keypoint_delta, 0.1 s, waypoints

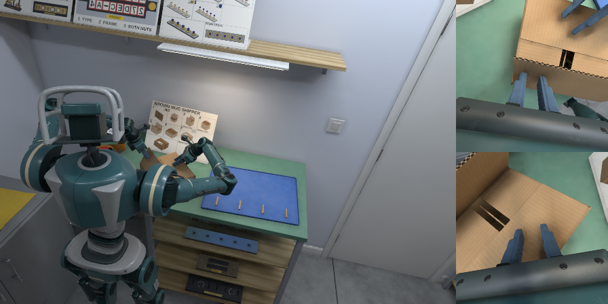R -183 985 1217, -72 69 9, 12 -1 99, 30. L -334 932 1191, 31 93 20, 57 -1 -82, 20. Base. Camera 1104, 6 59 81, 100 -10 0

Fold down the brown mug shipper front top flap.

R501507501501503498501503498 L527539519500500501500500501 B500500500
